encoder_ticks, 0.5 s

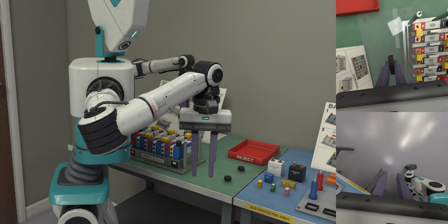R joints 105 95 -83 122 -79 109 -45, 300 -429 1026, 0 0 -100, -96 27 0, 32. L joints 86 62 -74 113 -87 102 7, 415 293 983, 0 0 -100, -68 -73 0, 16. Torso joints 358. Base. Camera 50 -1261 1399, 18 95 -24, 98 -17 3
3245,3126,1101,3441,1151,3289,1536,32,3029,2755,1206,3328,1060,3210,2132,16,358,0,0,2048

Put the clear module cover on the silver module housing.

3245,3127,1101,3441,1151,3288,1535,32,3073,2677,1222,3524,1156,3224,2400,0,358,0,0,2048
